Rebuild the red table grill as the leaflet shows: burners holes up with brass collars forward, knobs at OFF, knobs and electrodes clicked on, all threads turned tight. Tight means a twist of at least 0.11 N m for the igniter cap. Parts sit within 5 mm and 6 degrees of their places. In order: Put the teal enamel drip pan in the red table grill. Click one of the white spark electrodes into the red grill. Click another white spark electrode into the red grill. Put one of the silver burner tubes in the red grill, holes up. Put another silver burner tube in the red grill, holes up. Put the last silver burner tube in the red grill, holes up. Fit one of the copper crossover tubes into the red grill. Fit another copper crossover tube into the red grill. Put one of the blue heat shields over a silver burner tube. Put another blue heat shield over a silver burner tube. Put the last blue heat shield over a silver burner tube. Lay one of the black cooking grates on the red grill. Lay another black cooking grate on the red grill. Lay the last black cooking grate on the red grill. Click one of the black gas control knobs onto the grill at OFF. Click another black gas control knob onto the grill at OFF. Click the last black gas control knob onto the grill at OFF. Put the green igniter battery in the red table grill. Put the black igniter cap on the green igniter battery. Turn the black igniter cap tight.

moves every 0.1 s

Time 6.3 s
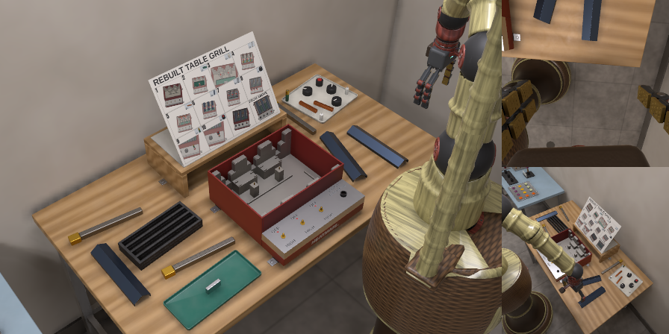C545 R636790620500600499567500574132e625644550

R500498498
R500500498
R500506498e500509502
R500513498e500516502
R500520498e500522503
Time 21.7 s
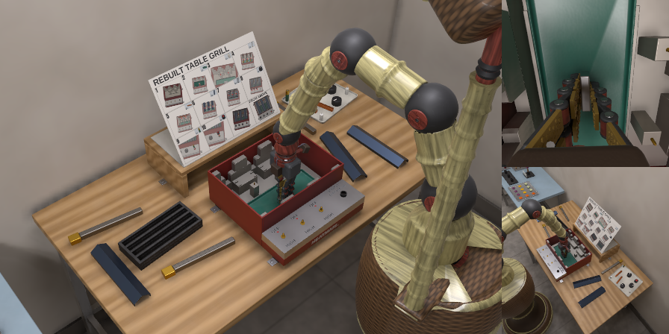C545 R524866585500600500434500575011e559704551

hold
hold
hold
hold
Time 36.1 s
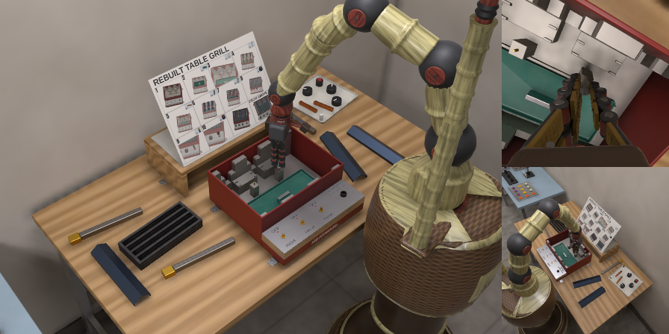C545 R521849610501600501533499594011e569692578

R502504500
R502505500
hold
hold
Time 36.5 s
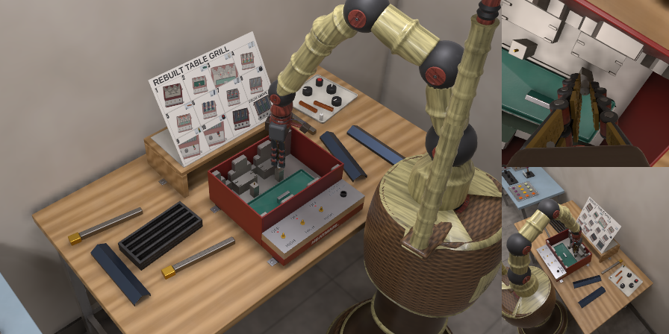C545 R521849610501600501533499595011e569692579

R502502499
R502499499
hold
R503500499
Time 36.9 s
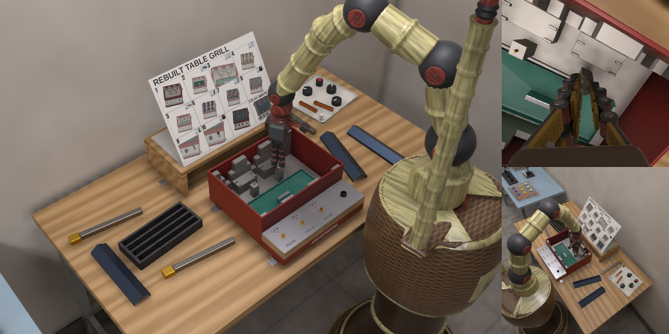C545 R521849611501600501533499594011e569692578

R503500498
R504501498
hold
hold
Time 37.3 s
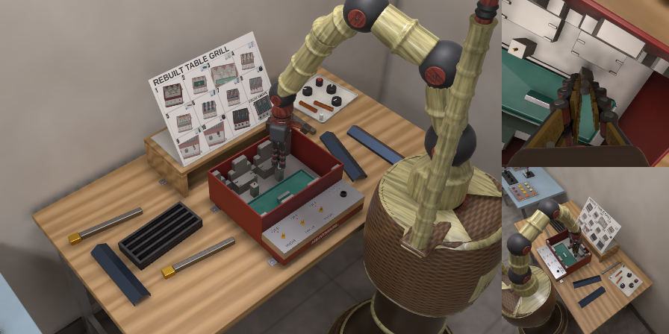C545 R521850610501600501533499594011e569692578

hold
R502501500
R502502500
hold
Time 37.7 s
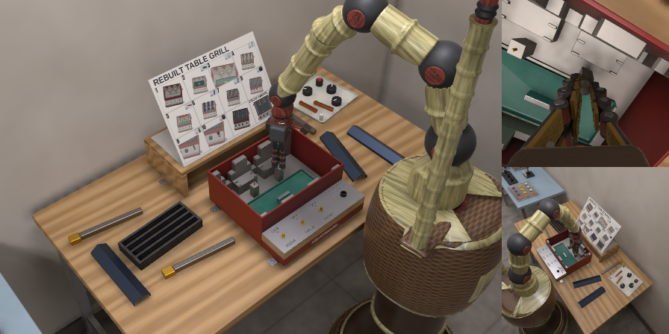C545 R521851610501600501533499594011e569693579

R501500500
hold
hold
R501501500
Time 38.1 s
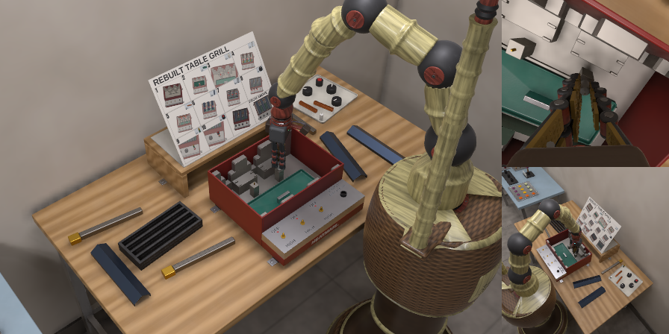C545 R521851610501600501533499594011e568693579

R501503500
R501504500
R501506500
R501507501
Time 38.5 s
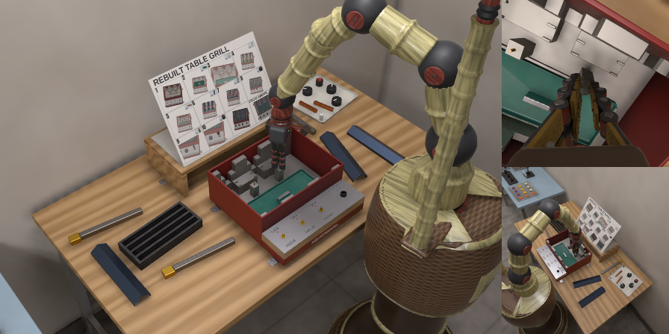C545 R521852610501600501533499594011e568694579

R501507500
R501508500
R501509500
R501510500
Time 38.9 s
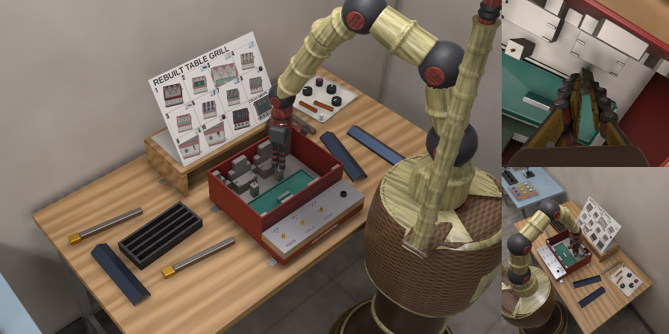C545 R521852610501600501533499595011e567694580

hold
hold
R501505500
R501501500
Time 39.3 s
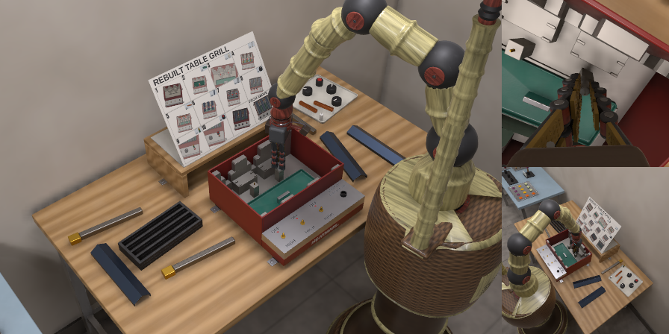C545 R521852610501600501533499595011e567694580

R501499500
R501498500
hold
R501497500
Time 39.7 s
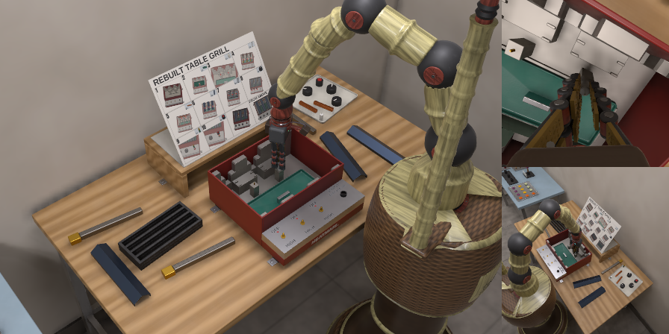C545 R521852610501600501533499594011e568694579

hold
hold
R501497500500500500512
hold
hold
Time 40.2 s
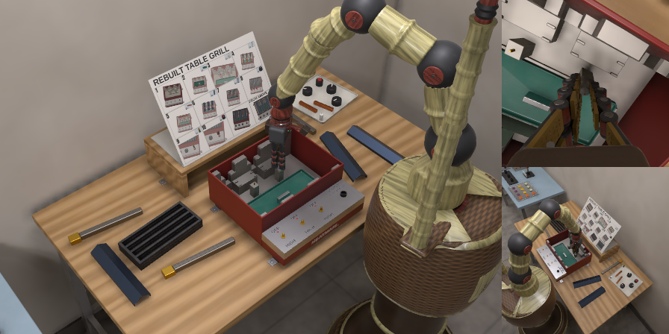C545 R521852610501600501533499594012e568694579

hold
hold
hold
R501495500
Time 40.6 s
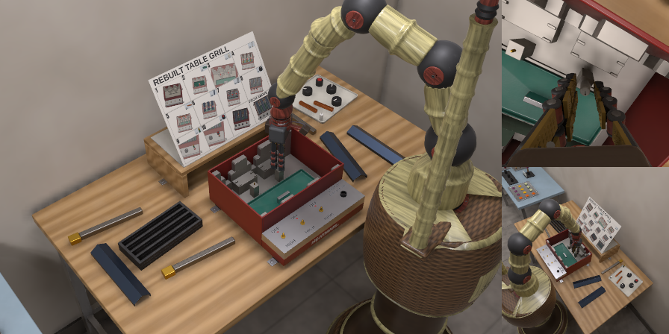C545 R521851610501600501533499594023e568693579

R502487500
R502472501500501500504
R503457502500502500500
R506448511500504501500
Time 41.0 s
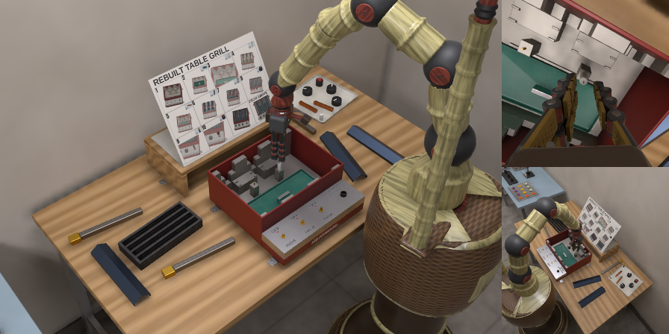C545 R522838611501600501535499594024e573687576

R514449523500506500500
R520459537500507500500
R525475548499508499500
R529490554499509499500
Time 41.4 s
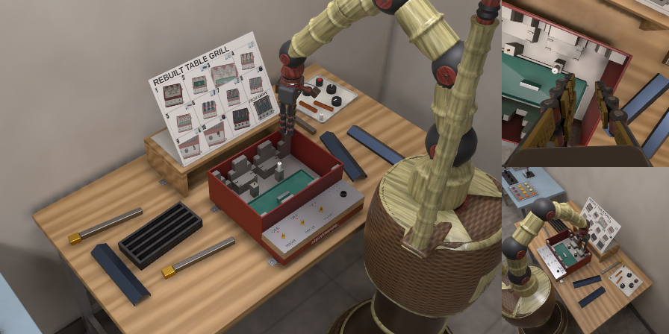C545 R530824627501600500544500590027e584679577

R530502556500510499500
R531509555501510500500
R531514554501510500500
R530517553501510500500
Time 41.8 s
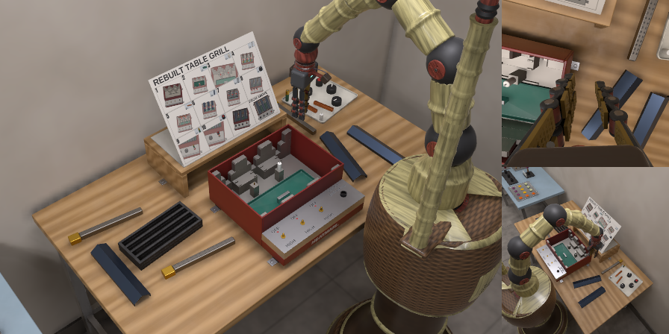C545 R542829650500600500557500582027e587684590

R529521552501510499500
R529524551501510499500
R528526551501510500500
R528528549501509500500
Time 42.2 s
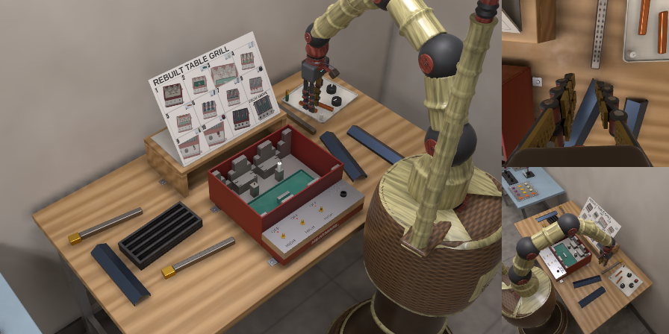C545 R553839672501600499568500573027e589694606

R527529548501509500500
R524528542502507500500
R520525535502505500500
R515520524502504499500
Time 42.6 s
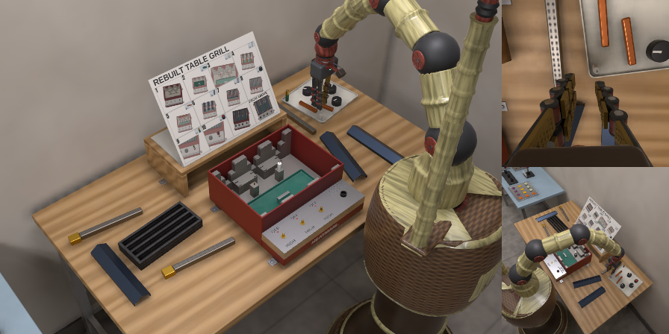C545 R562851689501600499574500567027e592706619

R509514514
R504507507501501500500
R502502502
hold
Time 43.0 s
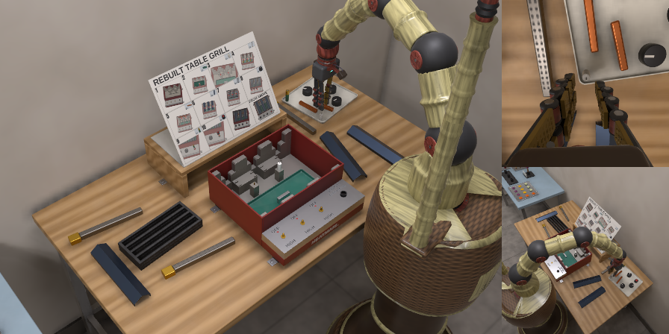C545 R563854692501600499575500566027e592710623

hold
hold
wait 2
R499498497
hold
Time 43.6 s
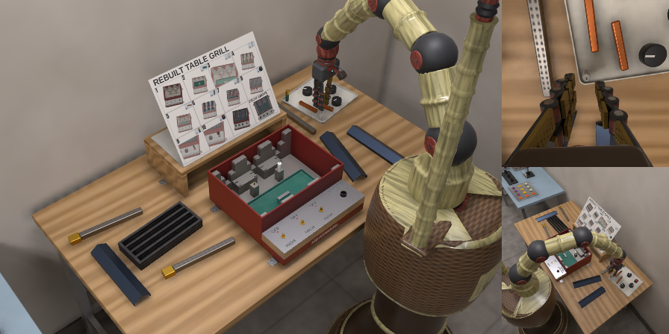C545 R563854692501600500575499566027e592710623

hold
hold
R501503499
R502509500
R502518500
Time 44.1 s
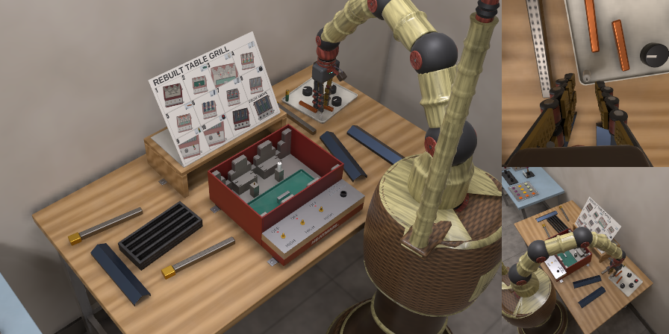C545 R563856692501600500575499566027e592712623

R501523500
R500523499
R500518499501500500500
R500511499
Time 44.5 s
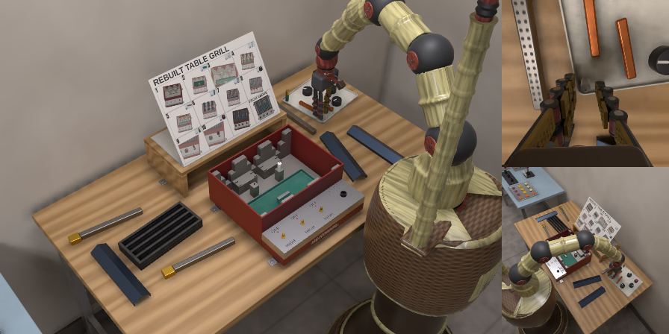C545 R564866692501600500575499566027e591719627

R500506498
hold
R501500498
R501499499500500500479
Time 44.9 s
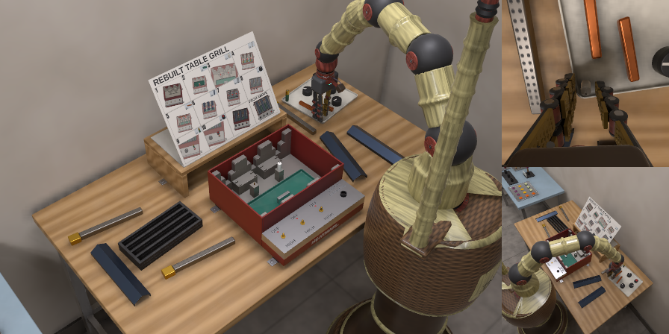C545 R564868692501600500575499566027e590720627

hold
hold
R500498498
hold
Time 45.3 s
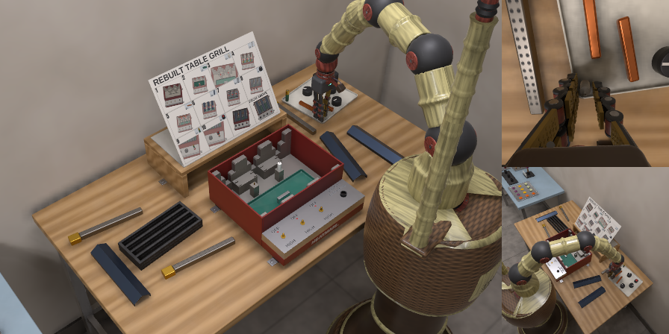C545 R564868692501600500575499566016e591720627

hold
hold
hold
hold
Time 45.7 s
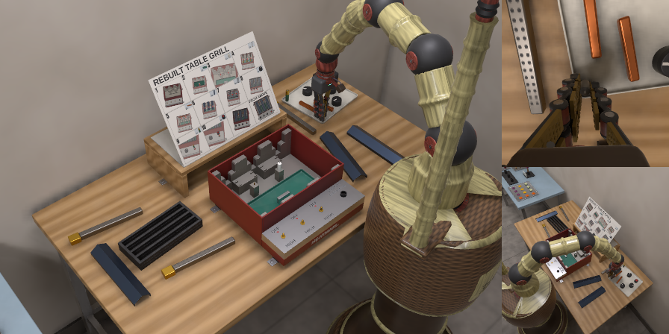C545 R564868692501600500575499566012e590720627

hold
hold
hold
R500489498
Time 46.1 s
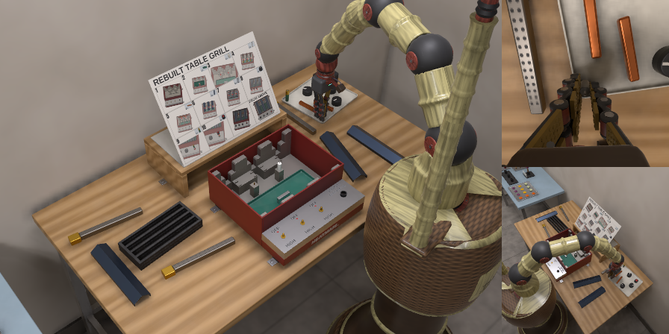C545 R564868692501600500575499566011e591720627

R499478498500502500500
R498461496501505500500
R496450492500509500500
R490443484500512500500
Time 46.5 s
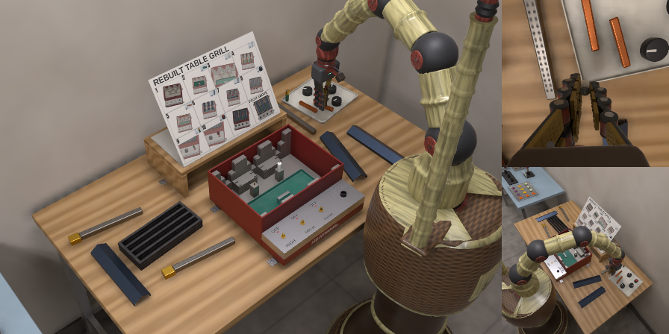C545 R562852690501600501581499558011e592710622

R485444475499514500500
R478450466499515500500
R474459459499516500500
R470469453499518500500
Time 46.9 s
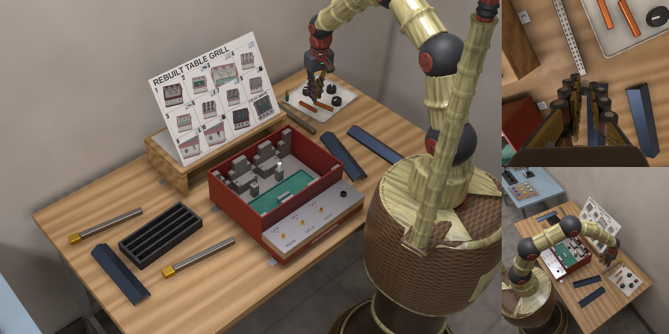C545 R553833675501600501592499539011e591694608

R468477449499519500500
R467484446499519500500
R466490445499519500500
R466495446499519501500
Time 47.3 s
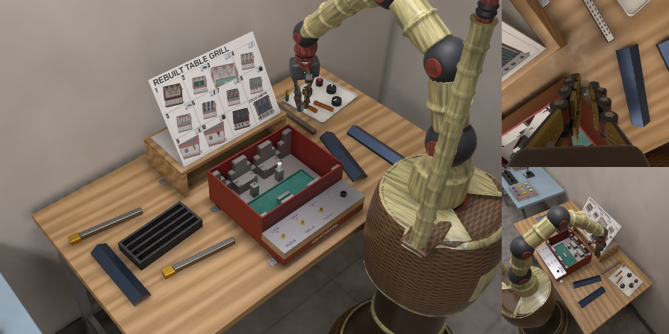C545 R539827653502600501599498512011e587686594

R466499446499520501500
R466503446499520501500
R466506446499520501500
R467509446499519501500
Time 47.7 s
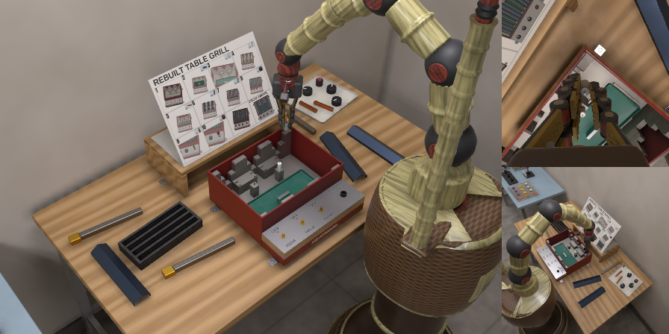C545 R525829631502600501599499483011e580684583

R467510447500518501500
R467513447499518501500
R468516448499517501500
R469519449499516501500
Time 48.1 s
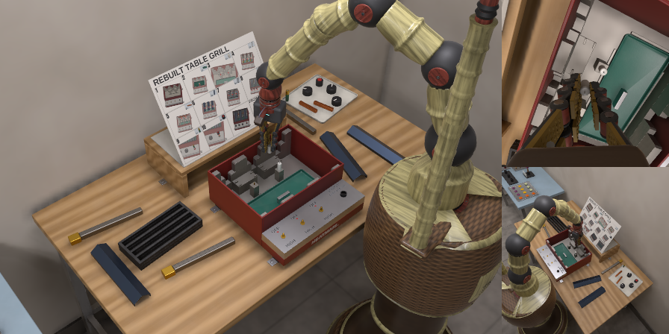C545 R511835609502600502591499459011e571686575

R470521451499514501500
R475522459499512502500
R481521468500509502500
R489517480500506501500
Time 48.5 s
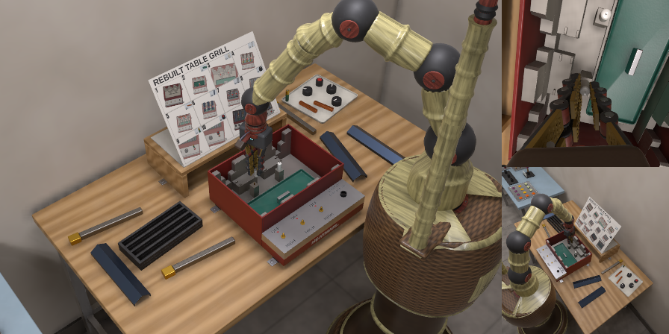C545 R501845593502600502584500446011e562692568

R495512490499503501500
R498505496
hold
R501498500
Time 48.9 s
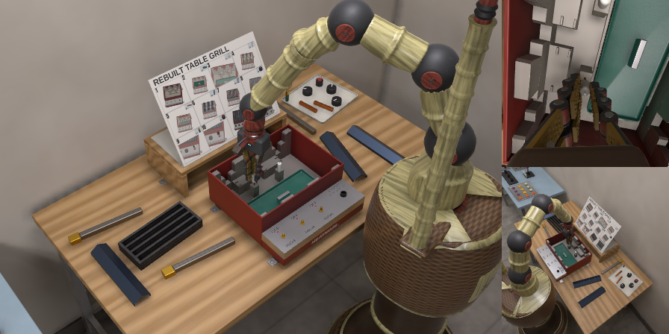C545 R500847592501600501583500444011e559694567

hold
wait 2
R502499501
R503498502
hold
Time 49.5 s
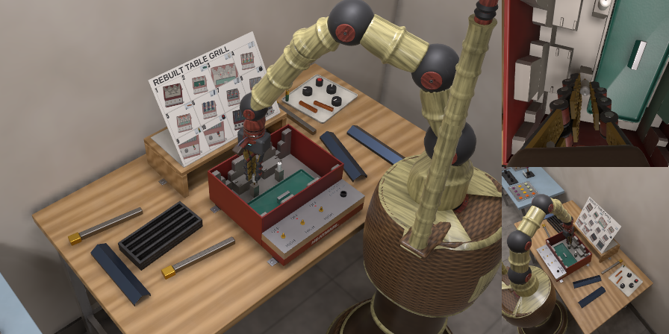C545 R501847592501600501583500444011e559694568

hold
hold
hold
R501500500
R502502500
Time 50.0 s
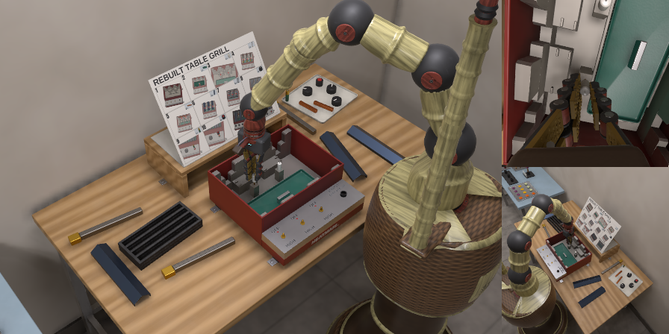C545 R501848592501600501583500444011e559694568

R502504500
R502505500
R501505500
R501503500
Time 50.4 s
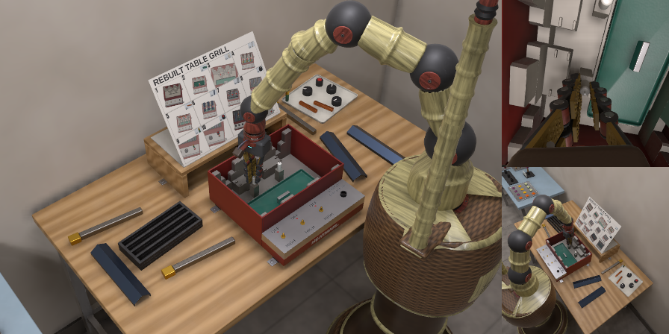C545 R501850592501600501583500444011e558696568

R502501500500501501500
R502500500
hold
R501499500
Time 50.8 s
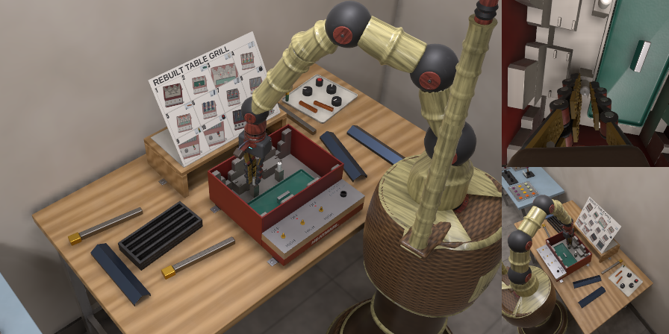C545 R501851592500600501583500444011e558696569

hold
hold
R502501500
R502503500
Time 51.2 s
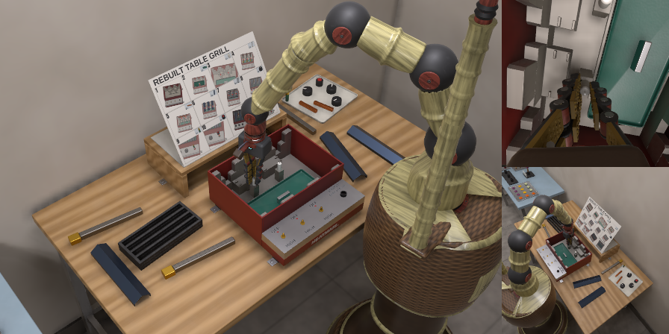C545 R501852592500600501583500444011e558697569

R502504500
R501505500
R501506500
R502507500
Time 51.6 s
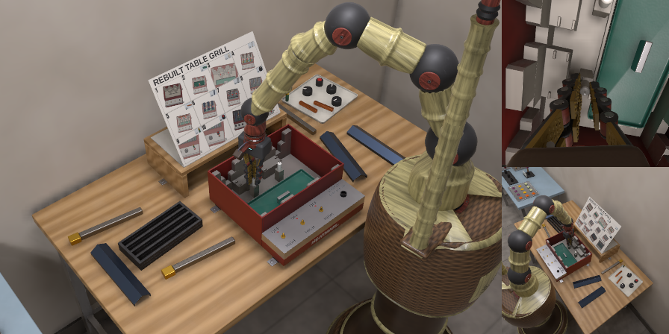C545 R501852592500600501583500444011e557697569

R502507500
R502508500
R502509500
hold
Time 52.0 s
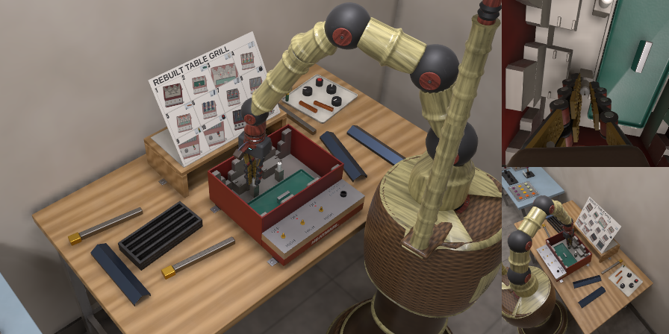C545 R501852592500600501583500444011e557698569

hold
R502505500
R502501500
R502499500
R502498500
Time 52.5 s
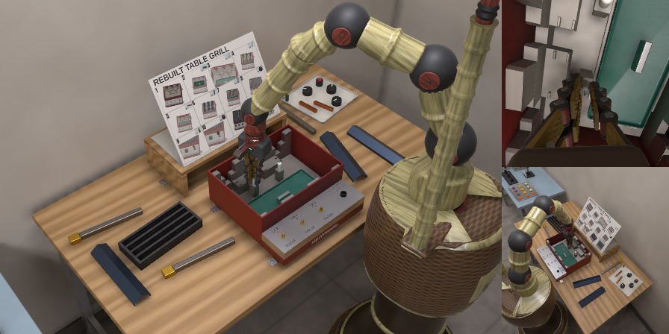C545 R501852592500600501583500444011e557697569

R502497500
hold
hold
R502497500500500500512
hold
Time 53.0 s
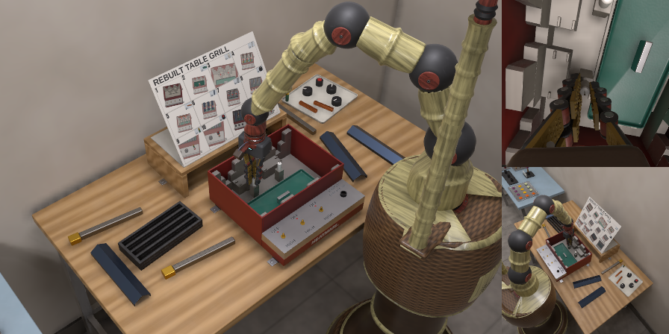C545 R501852592500600501583500444011e558697569

hold
hold
hold
R501499500
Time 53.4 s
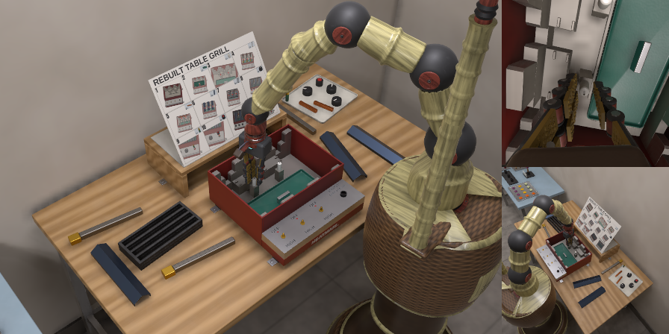C545 R501852592500600501583500444023e558697569

R500495500
R501487500
R499472501500501500512
R497457504499503500500
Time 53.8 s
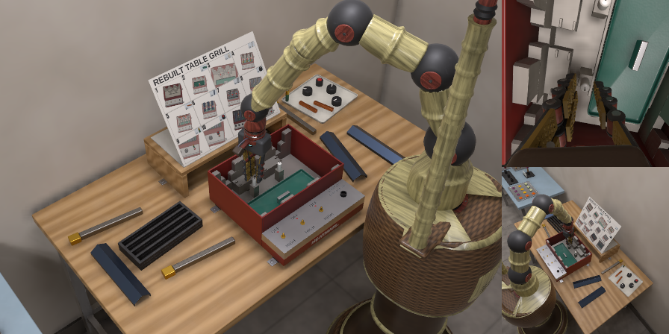C545 R500847592500600501582500443023e560694568

R487451511499507500500
R476454520500511500500
R468464525500511499500
R468476525500510499500
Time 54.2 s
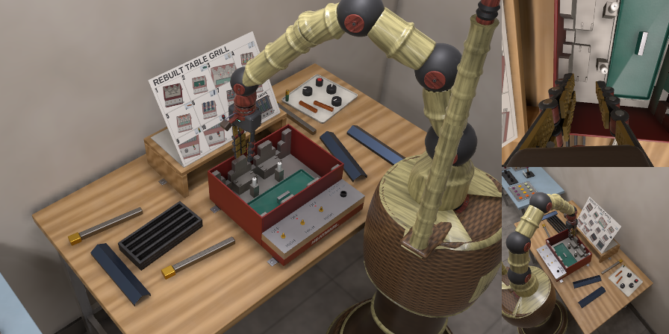C545 R491828599500600500574500433033e563688568

R476489520500507500500
R486498513500504501500
R495501505
R500500501
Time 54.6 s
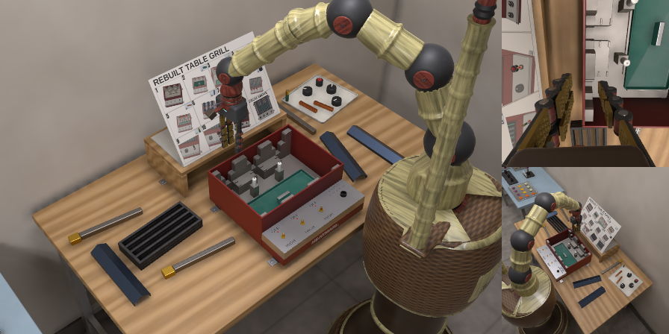C545 R483827605501600500569499428035e559692571

hold
hold
hold
B500502500
